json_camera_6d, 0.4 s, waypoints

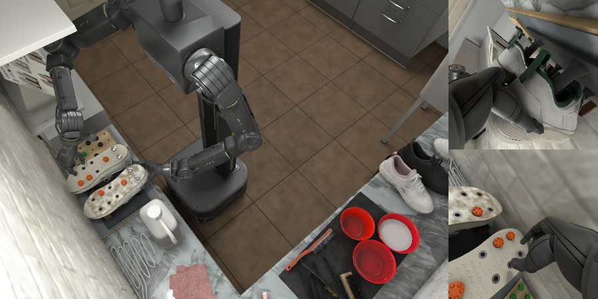R -541 66 1177, 5 46 89, -46 80 -39, 18, tips 12 18 104, 13 61 105, 5 37 62, -8 34 55, -18 33 50. L -350 114 1248, -76 53 -37, 65 66 -38, 68, tips 13 6 104, 18 -72 106, 4 -77 106, -10 -78 103, -22 -80 90. Base. Camera 1271, 0 -49 -87
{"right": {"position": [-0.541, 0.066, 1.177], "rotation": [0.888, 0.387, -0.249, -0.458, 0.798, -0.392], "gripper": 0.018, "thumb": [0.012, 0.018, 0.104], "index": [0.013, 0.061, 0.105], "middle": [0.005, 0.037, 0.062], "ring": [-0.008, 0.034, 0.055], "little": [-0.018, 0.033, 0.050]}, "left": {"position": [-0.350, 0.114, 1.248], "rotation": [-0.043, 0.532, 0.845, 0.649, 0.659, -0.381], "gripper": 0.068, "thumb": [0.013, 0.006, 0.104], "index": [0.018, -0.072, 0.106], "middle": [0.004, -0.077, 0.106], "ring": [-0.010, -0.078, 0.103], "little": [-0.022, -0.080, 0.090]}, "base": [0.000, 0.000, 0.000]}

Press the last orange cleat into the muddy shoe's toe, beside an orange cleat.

{"right": {"position": [-0.640, -0.003, 1.213], "rotation": [0.643, 0.665, -0.380, -0.765, 0.574, -0.292], "gripper": 0.018, "thumb": [0.013, 0.018, 0.104], "index": [0.012, 0.061, 0.105], "middle": [0.005, 0.037, 0.063], "ring": [-0.008, 0.034, 0.056], "little": [-0.018, 0.033, 0.050]}, "left": {"position": [-0.350, 0.114, 1.248], "rotation": [-0.044, 0.532, 0.845, 0.648, 0.659, -0.381], "gripper": 0.053, "thumb": [0.011, -0.025, 0.106], "index": [0.017, -0.053, 0.104], "middle": [0.005, -0.062, 0.105], "ring": [-0.009, -0.074, 0.103], "little": [-0.023, -0.080, 0.090]}, "base": [0.000, 0.000, 0.000]}
